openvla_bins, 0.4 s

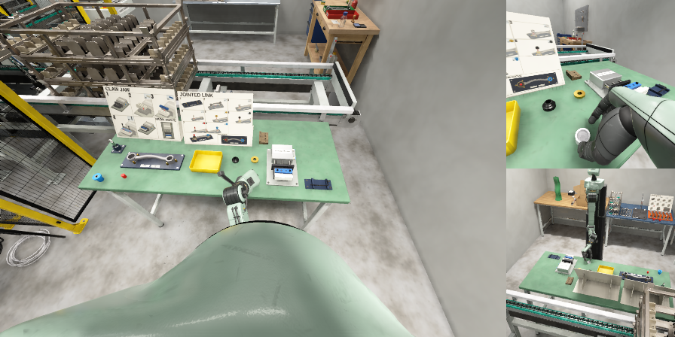R -52 59 899, -31 17 94, 79 -50 35, 25, tips 20 25 148, 20 86 150, 8 52 90, -13 48 80. Base. Camera 1674, 0 -57 -82

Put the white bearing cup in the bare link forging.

122 131 145 128 128 128 56 128 128 128 128 128 128 128 128 128 128 128 128 128 128 128
